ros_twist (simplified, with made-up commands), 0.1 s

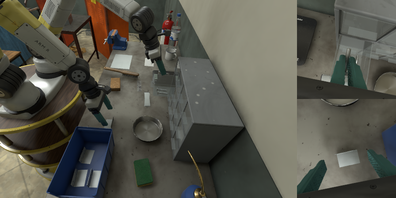R 501 -180 79, 26 0 -97, 0 -100 0, 90. L 764 12 228, 45 0 -89, 0 -100 0, 8. Camera 677 -599 642, 3 70 -71, 100 3 8

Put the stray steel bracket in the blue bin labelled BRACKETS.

right_twist: {linear: {x: 0.036, y: -0.003, z: -0.120}, angular: {x: 0.00, y: 0.00, z: 0.00}}
right_gripper: {position: 0.090}
left_twist: {linear: {x: 0.079, y: 0.002, z: -0.154}, angular: {x: 0.00, y: 0.00, z: 0.00}}
left_gripper: {position: 0.000}
